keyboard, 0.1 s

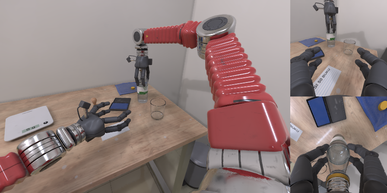R -15 253 637, 0 100 0, 28 0 96, 44, tips 19 -31 146, 18 29 146, -18 29 146, -18 -30 146. L -112 276 376, 54 13 83, 84 0 -54, 94, tips 18 55 146, 18 -55 147, -18 -55 147, -18 56 147. Camera 405, 0 48 88, 100 0 0

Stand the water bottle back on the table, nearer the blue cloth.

R> d1 f4 w7 e1 x15
